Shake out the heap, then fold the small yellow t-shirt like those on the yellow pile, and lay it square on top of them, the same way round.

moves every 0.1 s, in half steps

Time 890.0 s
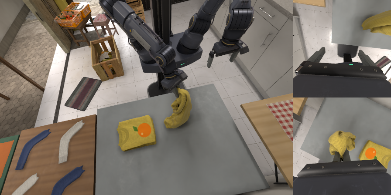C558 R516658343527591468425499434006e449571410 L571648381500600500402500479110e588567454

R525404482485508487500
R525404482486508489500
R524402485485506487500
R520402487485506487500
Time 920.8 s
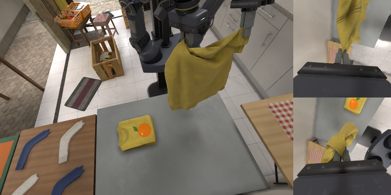C558 R519591348509599486440517578006e470570410 L565585351509591458480542588002e580567442

hold
R499500503500502500540
R499500503500502500540
R499498503499500498540
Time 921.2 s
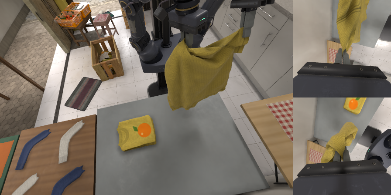C558 R519591348509599486440517579009e470570410 L565585351509591458480542588002e580567442

R499498503499500498540
R499498503500500500537
hold
hold
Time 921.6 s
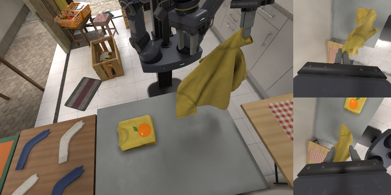C558 R519591347509599486440517578046e470570410 L565585351509591459480542588002e580567442

hold
hold
hold
hold
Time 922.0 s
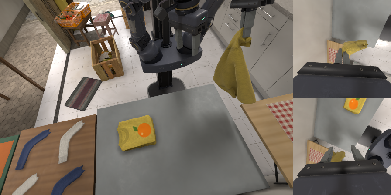C558 R519591347509599486440517578060e470570410 L565585351509591458480542588002e580567442

hold
hold
hold
R486498502499492498503
